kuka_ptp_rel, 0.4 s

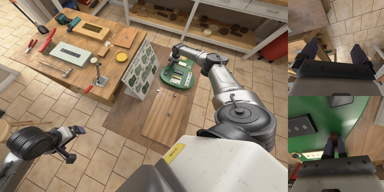R joints 41 56 -59 47 79 -64 50, 475 -633 60, 0 0 -100, 90 43 0, 13. L joints 62 56 -67 128 77 -99 68, 400 240 315, 0 0 -100, 0 100 0, 94. Torso joints 416. Base. Camera 201 -36 808, 26 -23 -94, -66 -75 0

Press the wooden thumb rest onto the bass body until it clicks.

R: PTP_REL {A1 -0.04, A2 -0.83, A3 0.13, A4 -1.48, A5 -0.03, A6 0.39, A7 -0.80}
R: GRIP(0.2)
